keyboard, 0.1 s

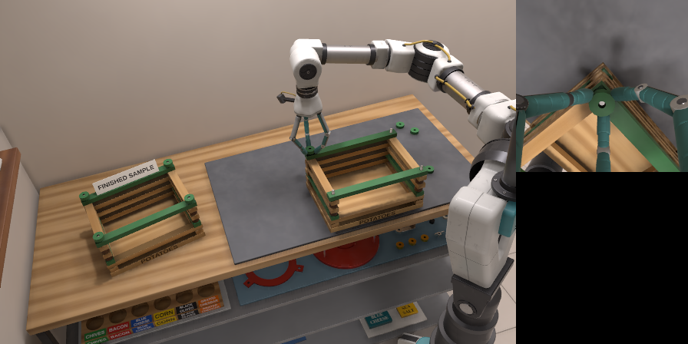R 56 969 1173, 0 100 0, 82 0 57, 22, tips 0 -17 199, 16 9 199, -14 11 199. Base. Camera 1144, -7 66 74, 99 11 0

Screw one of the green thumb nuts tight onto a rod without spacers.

> a1 e12 x15
